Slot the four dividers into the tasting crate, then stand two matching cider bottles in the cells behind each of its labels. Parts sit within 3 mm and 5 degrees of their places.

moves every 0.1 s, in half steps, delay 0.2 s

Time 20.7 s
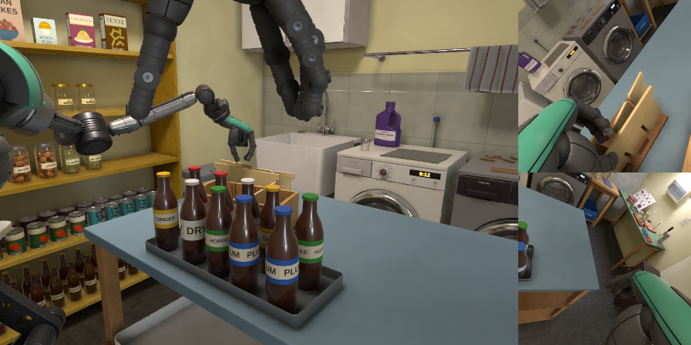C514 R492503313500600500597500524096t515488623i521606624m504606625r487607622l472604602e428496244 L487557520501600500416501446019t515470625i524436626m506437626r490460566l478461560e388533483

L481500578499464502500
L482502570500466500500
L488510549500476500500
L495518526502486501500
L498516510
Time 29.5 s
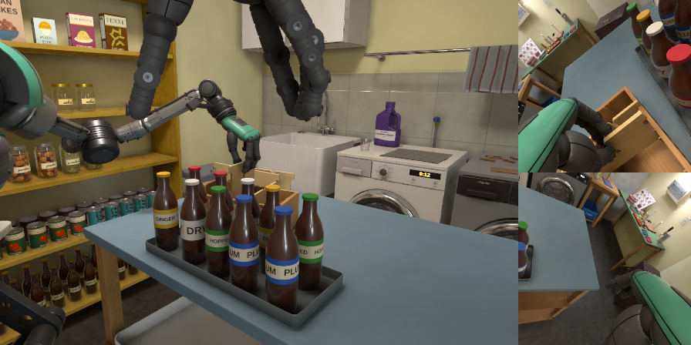C514 R492503313500600500597500524096t515488623i521606624m504606625r487607622l472604602e428496244 L491555470502600502413501550001t515461624i524445625m506446625r490457556l478458551e394539479

L498512499501498498500
L497528497503498497500
L498546499
L500554500503500499500
L500552500
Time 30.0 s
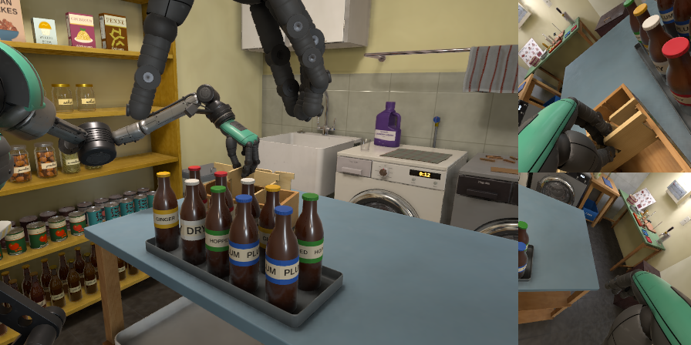C514 R492503313500600500597500524096t515488623i521606624m504606625r487607622l472604602e428496244 L491562469504600504413501549001t515461624i524445625m506446625r490457556l478458551e391541478

L500540500
L500528500
L500518500
hold
L500502500
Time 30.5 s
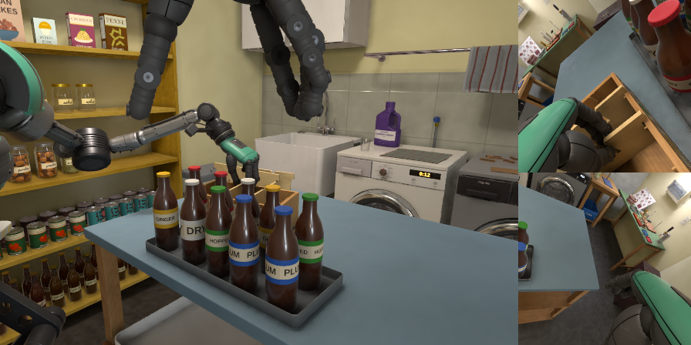C514 R492503313500600500597500524096t515488623i521606624m504606625r487607622l472604602e428496244 L491570469504600504413501549001t515461624i524445625m506446625r490457556l478458551e389544477

Lt501491497i499504499
hold
Lt501494498i499503499m500503499
Lt500498499i500501499m500501499
Lt500501500i500499500m500499500
Lt500501500
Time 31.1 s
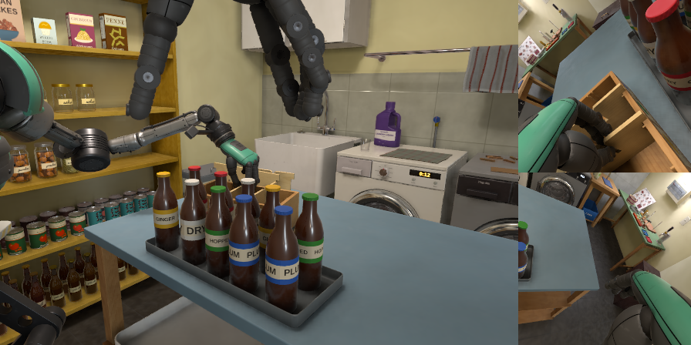C514 R492503313500600500597500524096t515488623i521606624m504606625r487607622l472604602e428496244 L491570469504600504413501549001t515462624i524445625m506446625r490457556l478458551e389544477

Lt500502500i500498500m500498500
Lt500502500i500497500m500497500
Lt500506500i500494500m500493500r500501501l500501501
Lt500505500r500501502l500500503
Lr500502506l500501503
